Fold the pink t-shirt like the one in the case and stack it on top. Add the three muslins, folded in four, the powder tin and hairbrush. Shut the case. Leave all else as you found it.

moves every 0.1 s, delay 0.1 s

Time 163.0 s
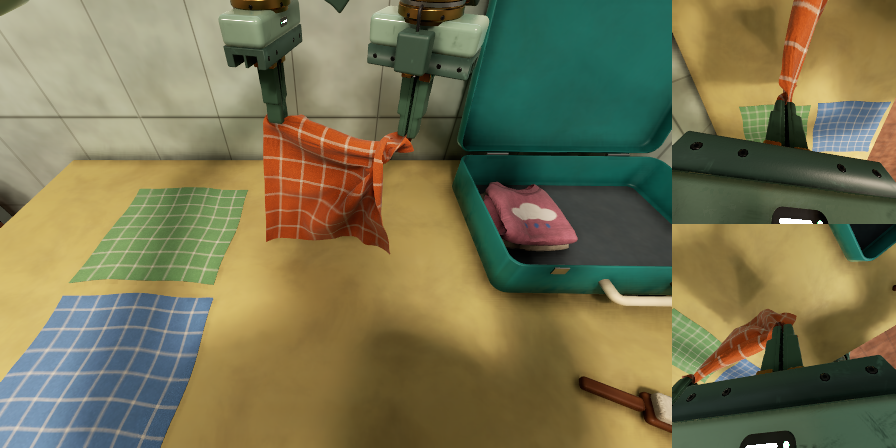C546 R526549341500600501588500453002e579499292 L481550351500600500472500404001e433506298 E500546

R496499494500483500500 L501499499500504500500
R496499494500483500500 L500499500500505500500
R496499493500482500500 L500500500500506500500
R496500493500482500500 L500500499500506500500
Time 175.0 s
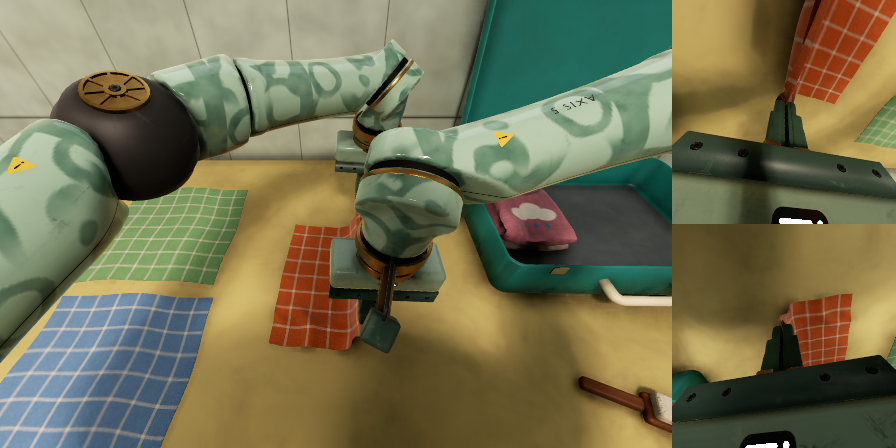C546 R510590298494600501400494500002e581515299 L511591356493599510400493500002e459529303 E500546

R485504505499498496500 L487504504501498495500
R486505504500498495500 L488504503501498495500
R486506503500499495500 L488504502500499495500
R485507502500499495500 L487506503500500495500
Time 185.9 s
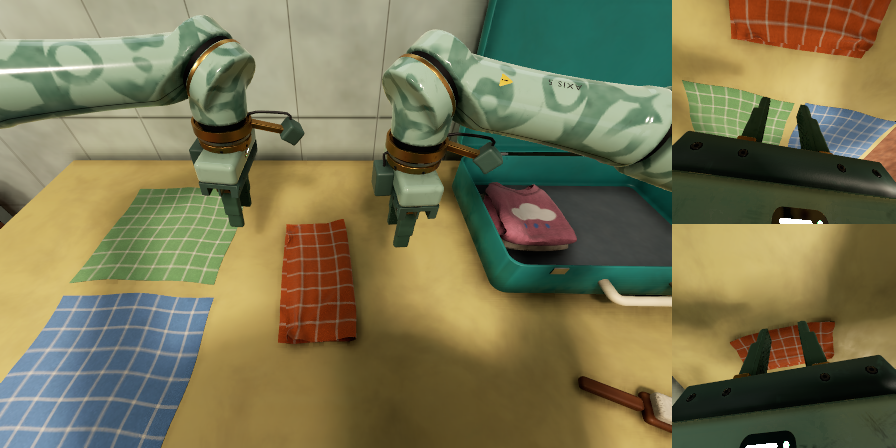C546 R526583328500600500502500400036e591535299 L463583337491600500498500400036e408523297 E500546

hold
hold
R489509502500500501500 L511509496500500497500
R477518505500500503503 L521519492500500494503
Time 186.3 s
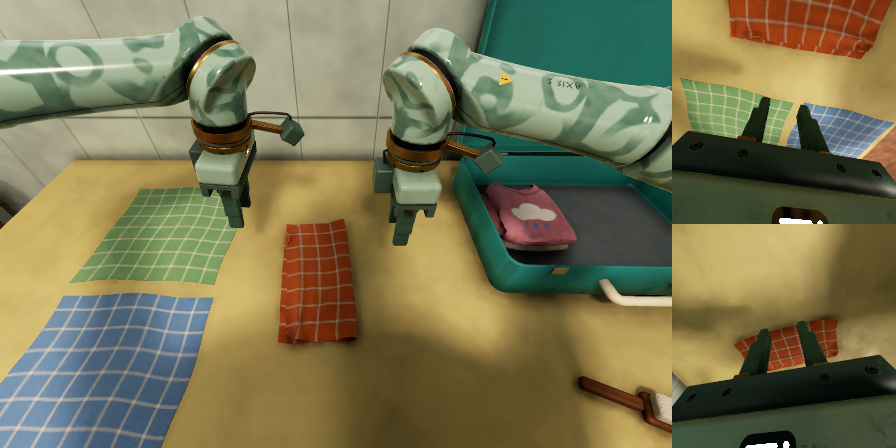C546 R526583329500600500499500400036e591536299 L463583337491600500499500400036e408523297 E500546

R475522506500500504500 L522523492500500493500
R477521506501500504500 L520521492500500493500
R480519504501500504500 L519520493500500492500
R482519503500500504500 L517520494500500492500
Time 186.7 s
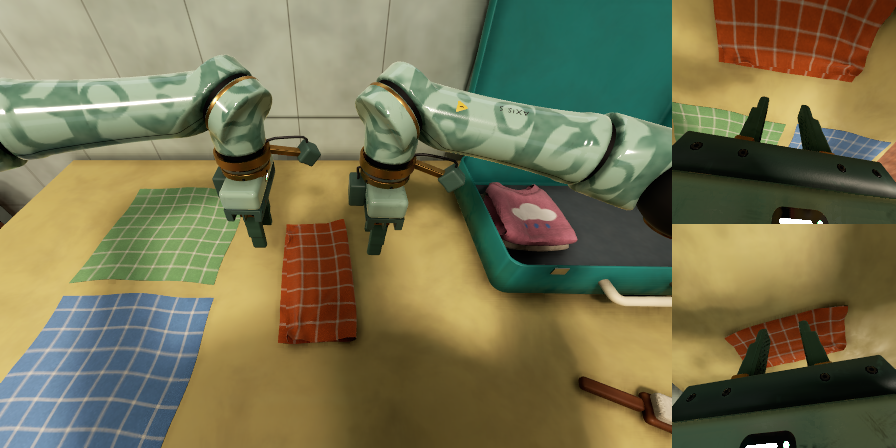C546 R515593331495600500499500400039e583544302 L473594333502600500499500400039e409533299 E500546

R486518502500500504500 L513519496500500494500
R489518501501500503500 L509519498500500496500
R492519500 L507520499500500497500
R493519499 L506520500
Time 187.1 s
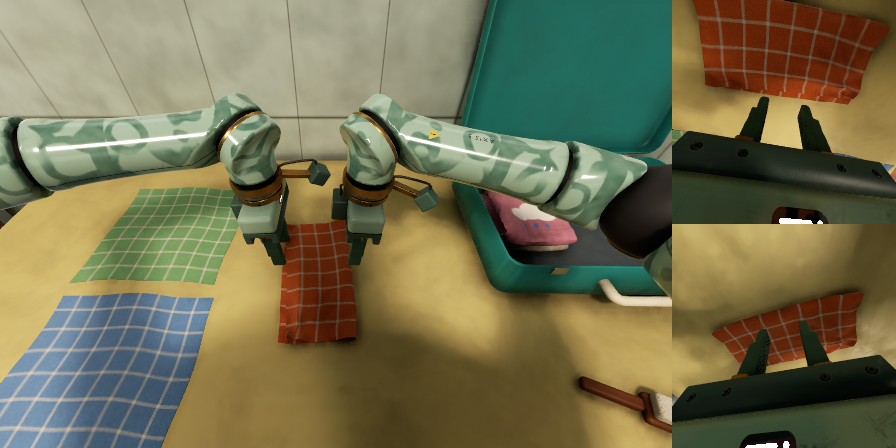C546 R509601332490600500499500400039e580549302 L478602332509600499499500400039e410539299 E500546

R494519499 L505519500
R496518500 L504518499
R497516500 L503516499
R498513499 L502514499
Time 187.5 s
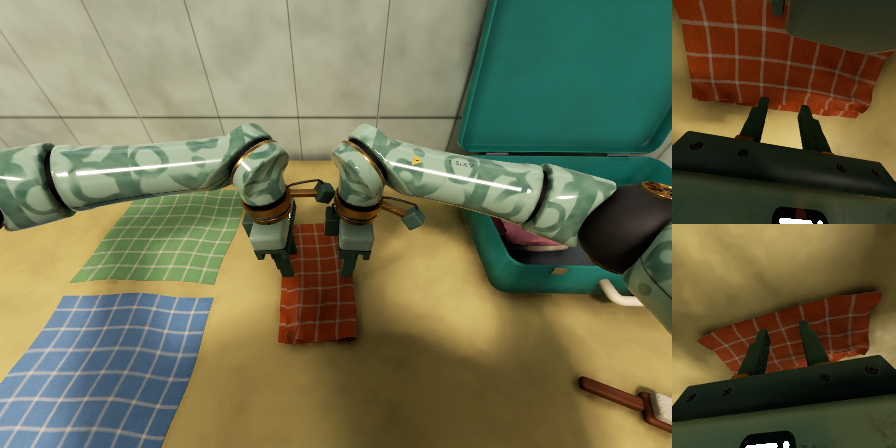C546 R506610333490600500499500400039e577556302 L481611332510599499499499400039e412546300 E500546

R499510499 L501511499
R500509499 L501508500
R500507499 L500506500
R500506500 L500506499
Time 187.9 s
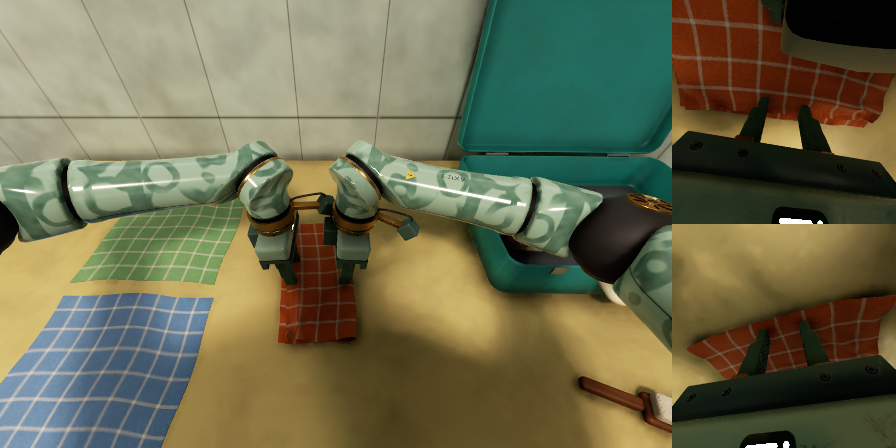C546 R506615332490600500499500400039e577558301 L481616332510599499499500400039e412548300 E500546

R500504500 L500505500
R500503499 L500503500
hold
hold
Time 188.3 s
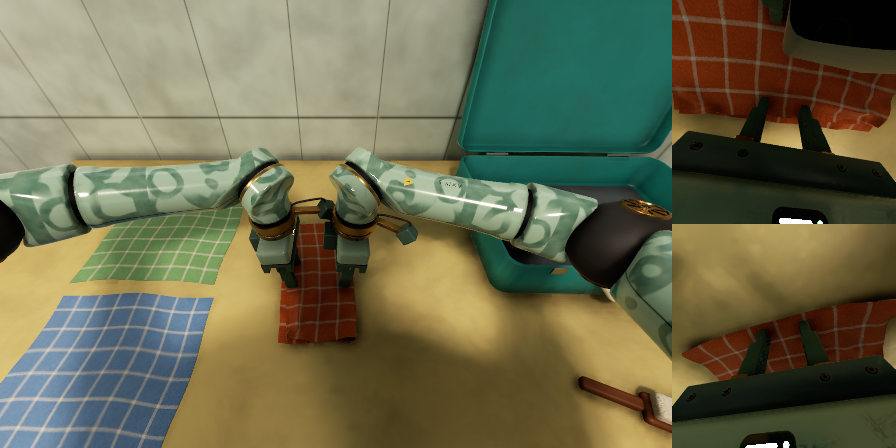C546 R506617332490600500499500400039e576559301 L481618332510599499499500400039e413549299 E500546

hold
hold
R500500500
R500501500
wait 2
R500497500
R500494499
R500494498
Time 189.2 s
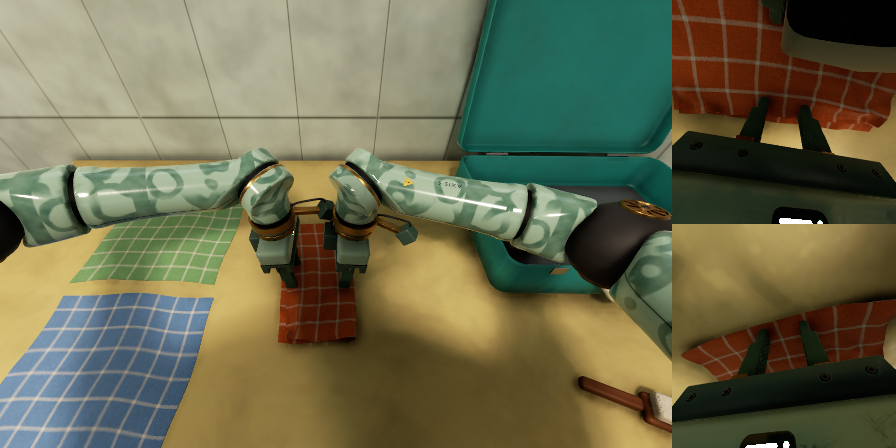C546 R506617333490600500499500400039e576559301 L481618332510599500499500400039e413549299 E500546

R500496497
R500499497
R500501497
R500504497 L500501499
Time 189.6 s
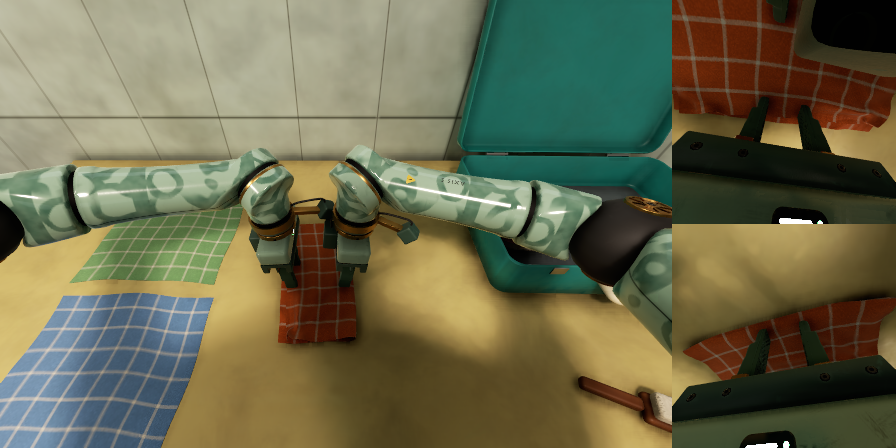C546 R506615332490600500499500400039e577558301 L481618332510599500499500400039e413549299 E500546

R500506498
R500504499 L500501500
hold
R500501500
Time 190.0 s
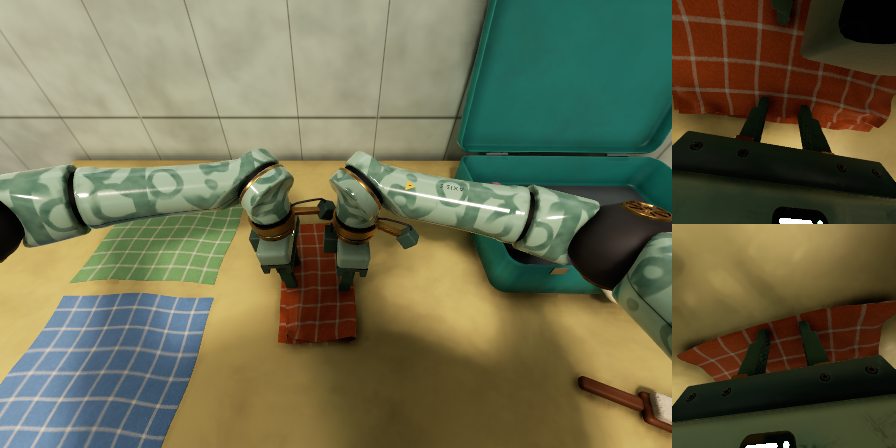C546 R506617331490600500499500400039e577559301 L481618332510599500499500400039e413549300 E500546

hold
R500501500500500500494 L500501499500500500494
hold
hold
hold
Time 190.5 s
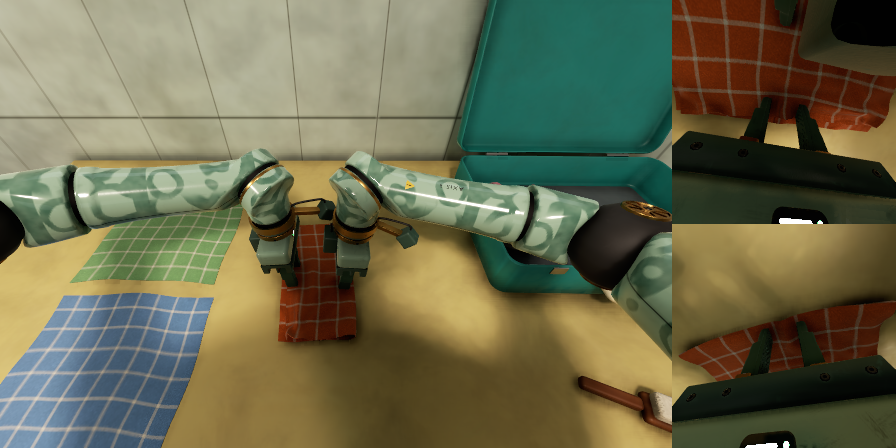C546 R506617331490600500499500400033e577559301 L481618332510599500499500400033e413549300 E500546

R500501499500500500493 L500501500500500500493
hold
hold
hold
R500501500500500500494 L500501500500500500493
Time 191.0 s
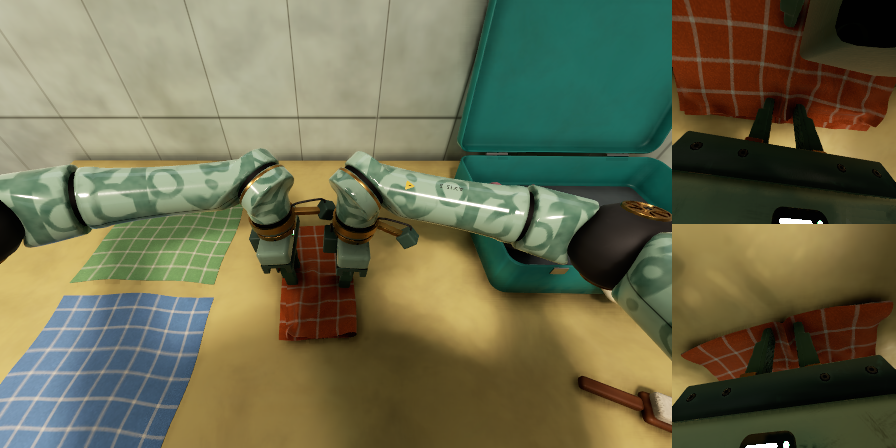C546 R506617331490600500499500400026e577559301 L481618332510599500499500400026e413549300 E500546

hold
hold
hold
R500501499500500500493 L500501499500500500494
hold
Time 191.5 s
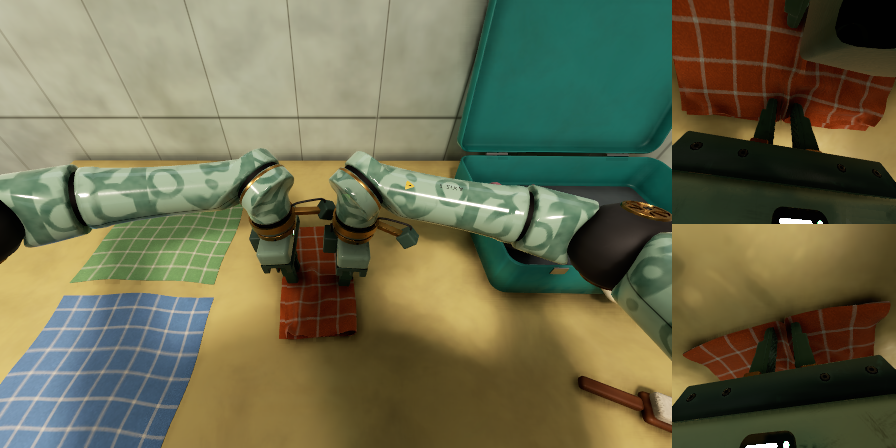C546 R506617331490600500499500400013e577559301 L481618332510599500499500400013e413549300 E500546

hold
R500501500500500500495 L500501500500500500495
hold
hold
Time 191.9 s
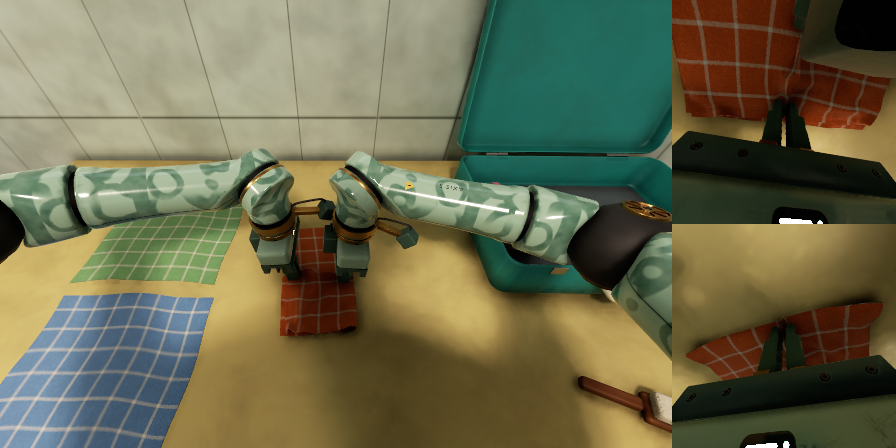C546 R506617331490600500499500400007e577559301 L481618332510599500499500400007e413549300 E500546

R500501500500500500495 L500501500500500500495
hold
hold
hold
R500495500 L500496499
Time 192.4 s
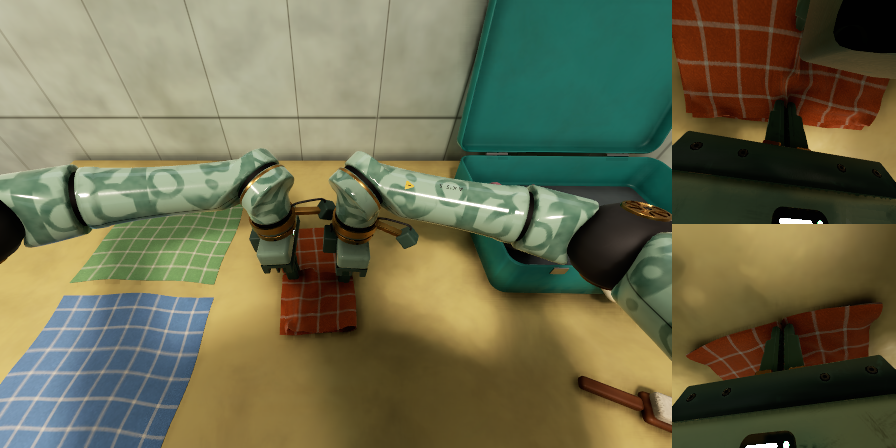C546 R506617331490600500499500400004e577559301 L481618332510599500499500400002e413549300 E500546

R500490500 L500491499
R500487500 L500487500
R500485500 L500485499
R500484500 L500484499
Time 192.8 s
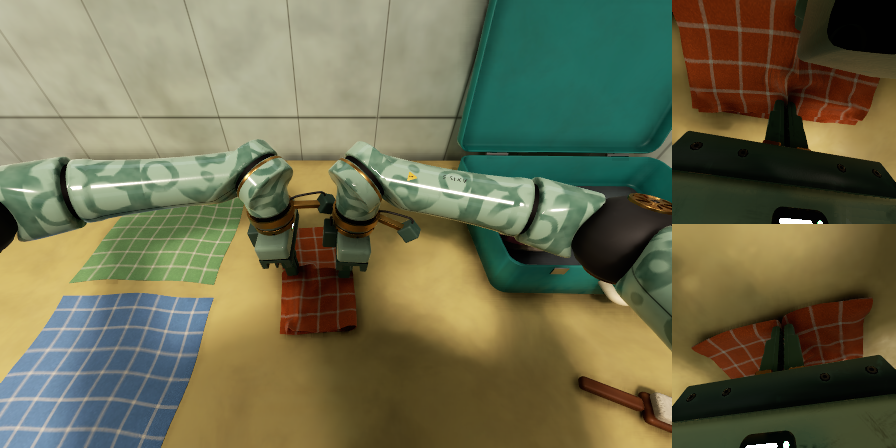C546 R506613331490600500499500400004e577557301 L481614332510599500499500400002e412548300 E500546

R500483501 L500483500
R501482501 L499482499
R501482501 L500481499
R501480501501500500500 L501480500501500500500
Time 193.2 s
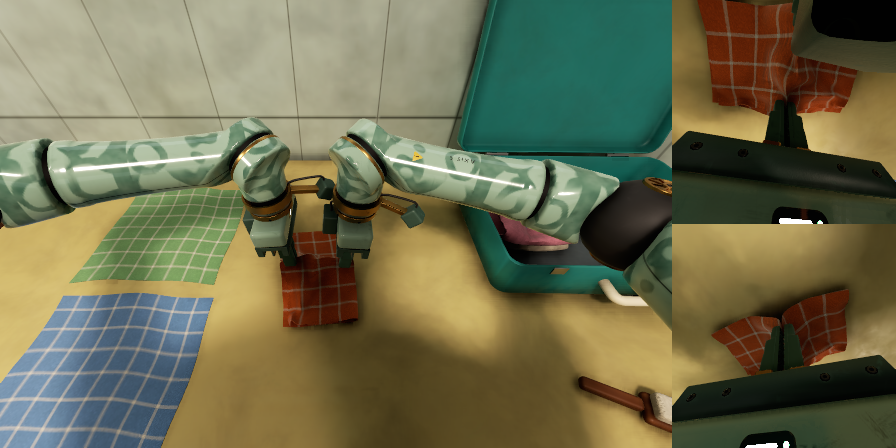C546 R506605332490600500499500400004e578553302 L481606332510599500499500400002e411543300 E500546

R501479502502500500500 L501479501502500500500
R503478503503501500500 L502479501503499500500
R504477503 L504477502
R506476503502500500500 L506476502502500500500
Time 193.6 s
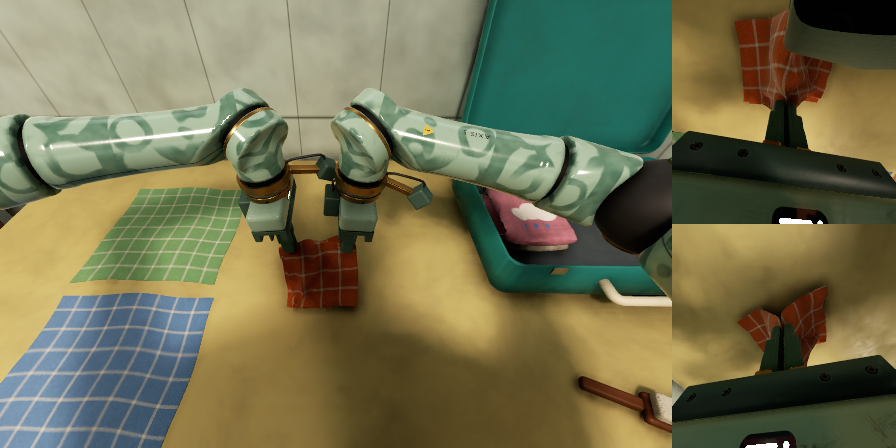C546 R507596333490599504499504400004e579548303 L482597332511599503500503400002e411538300 E500546

R507475503503500500500 L507475503503500500500
R507474503503500500500 L507473503503500500500
R508472504502500500500 L508472504502500500500
R509472505502501500500 L509472505502500500500
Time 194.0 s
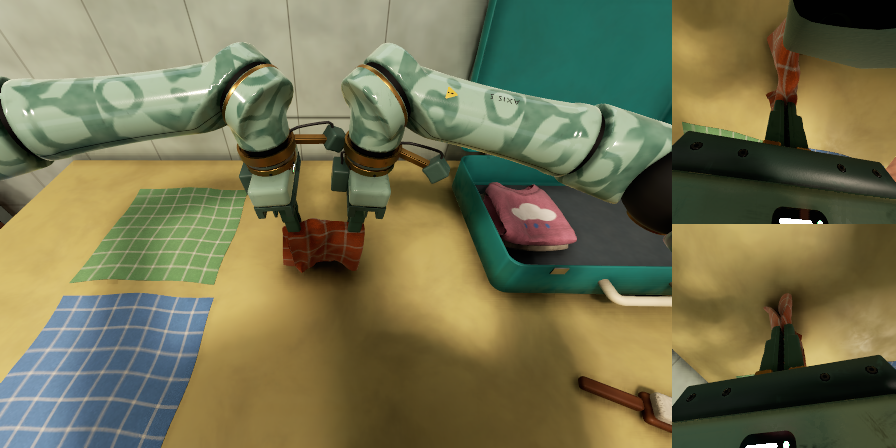C546 R510583335490599508499508400004e582539303 L485584335511599507500507400002e414530301 E500546

R510471505502501499500 L510471505503500501500
R510469504503500499500 L510469504503499501500
R511468504503500500500 L511468504503499500500
R512467505503500500500 L512467505
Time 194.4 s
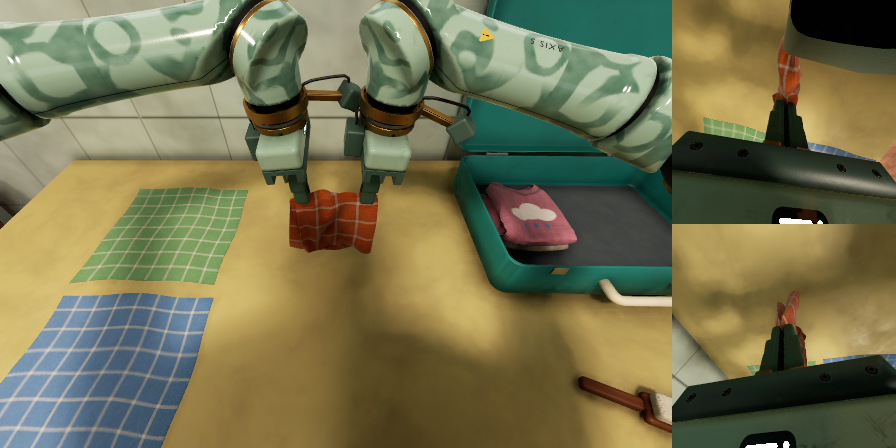C546 R515569337490599512498512401004e585530301 L490570337510599511501511401002e419522301 E500546

R511469505502501500500 L511469505502500500500
R507480503 L507480503502500500500
R502493501
hold
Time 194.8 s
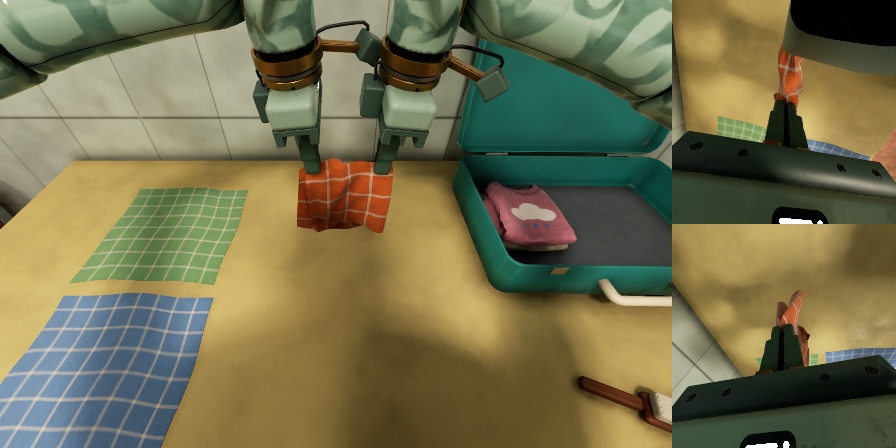C546 R518561339490599514497513401004e586525300 L493562339510599513500513401002e423517301 E500546

hold
R500499499501500500500
hold
hold
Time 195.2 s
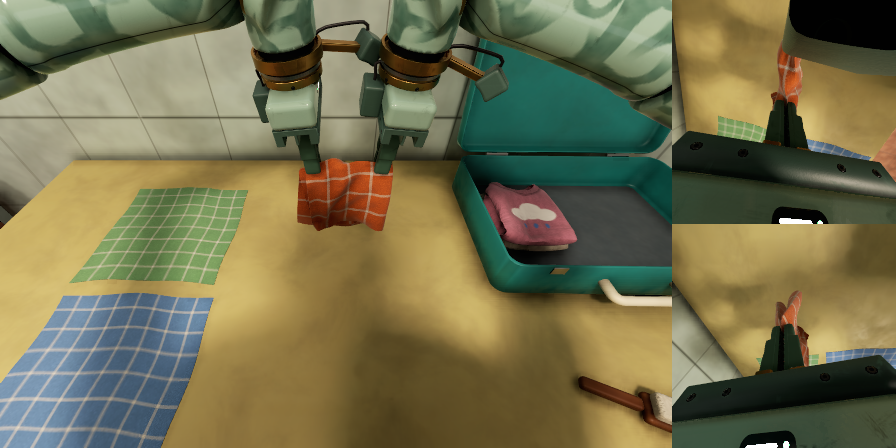C546 R518561339490598514497514401004e586525300 L493562339510599513500513401002e423517301 E500546

hold
B500498500
B500493500
B500486500
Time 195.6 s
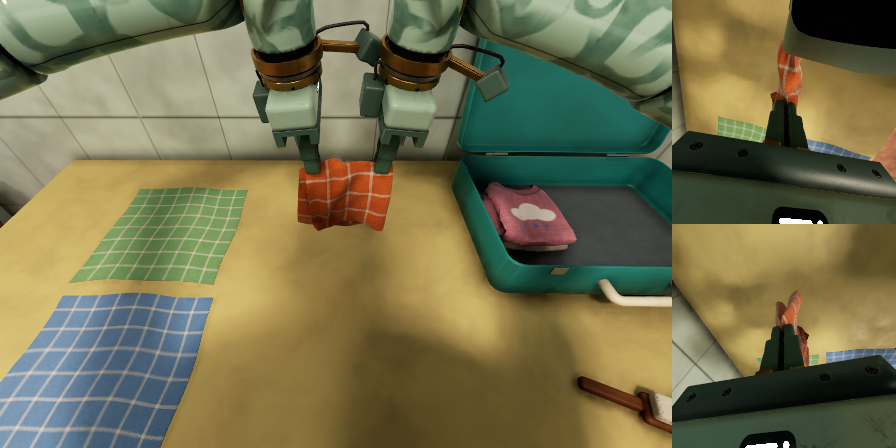C546 R518561339490599514498514401004e587525300 L493562339510599513500513401002e424517301 E500546

B500479500
B500472500
B500466499
B500459499
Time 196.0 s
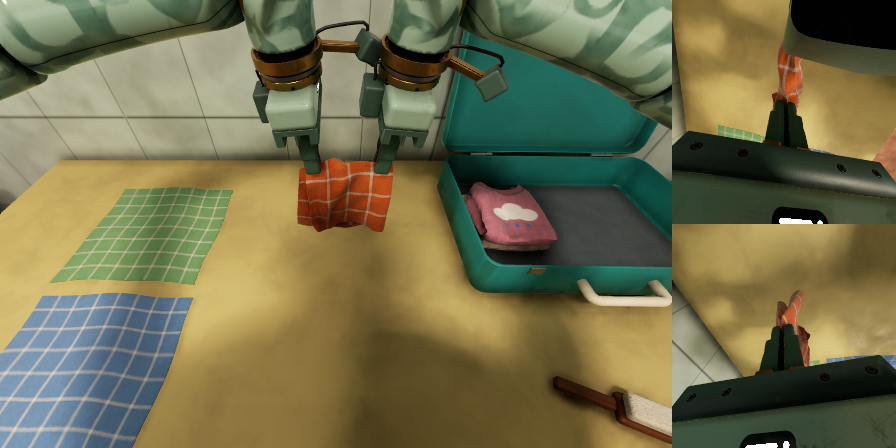C546 R518561339490599514498514401004e587525300 L493562339510599513500513401002e424517301 E500546

B500454500
B500450500
B500445499
B500441499
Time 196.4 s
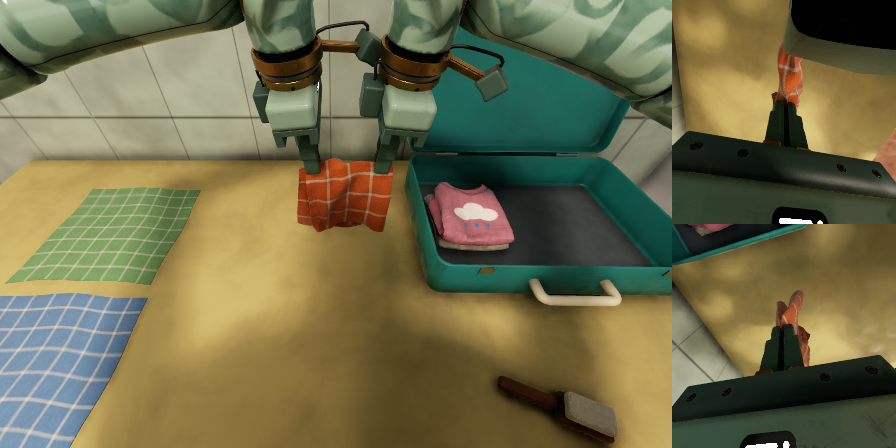C546 R518561339490599514498514401004e587525300 L493562339510599513500513401002e424517301 E500546

B500439500
B500437500
B500436499
B500436499
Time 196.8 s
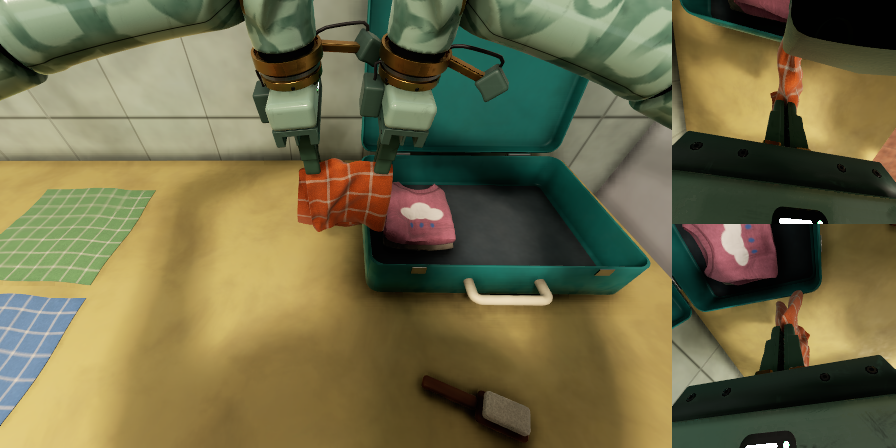C546 R518561339490599514498514401004e587525300 L493562339510599513500513401002e423517301 E500546

B499436499
B499437499
B500439500
B500442500
